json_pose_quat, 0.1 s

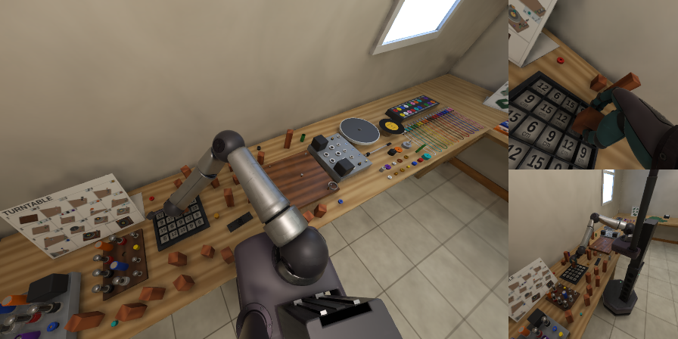R 446 428 95, 1 1 -100, 97 25 1, 35, tips 15 20 124, 24 69 125, 6 70 125, -10 43 56, -22 41 51. Base. Camera 13 140 925, 56 -13 -82, -23 -97 0
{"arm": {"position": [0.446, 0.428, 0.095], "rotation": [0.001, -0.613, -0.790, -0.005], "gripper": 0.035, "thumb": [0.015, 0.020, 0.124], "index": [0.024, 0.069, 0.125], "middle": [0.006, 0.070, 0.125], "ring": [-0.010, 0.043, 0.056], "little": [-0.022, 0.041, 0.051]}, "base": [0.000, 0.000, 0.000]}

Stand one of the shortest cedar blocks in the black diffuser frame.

{"arm": {"position": [0.446, 0.426, 0.095], "rotation": [0.001, -0.614, -0.789, -0.005], "gripper": 0.020, "thumb": [0.016, 0.040, 0.119], "index": [0.023, 0.059, 0.123], "middle": [0.006, 0.059, 0.122], "ring": [-0.010, 0.042, 0.056], "little": [-0.021, 0.041, 0.052]}}
